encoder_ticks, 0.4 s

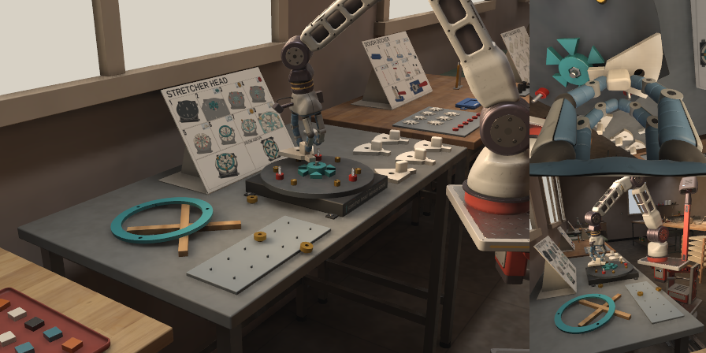R joints 15 24 107 -8 56 53, 762 -153 111, -14 -9 -99, 46 -89 1, 27, tips 18 -20 147, 18 23 147, -18 6 142, -18 -6 142. Torso joints 373. Base. Camera 771 1427 584, 7 -94 -34, -100 -7 -2
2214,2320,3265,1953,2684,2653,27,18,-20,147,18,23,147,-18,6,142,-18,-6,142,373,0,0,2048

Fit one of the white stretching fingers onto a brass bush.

2214,2321,3276,1944,2661,2667,12,18,-4,141,18,-1,138,-18,0,139,-18,0,139,373,0,0,2048
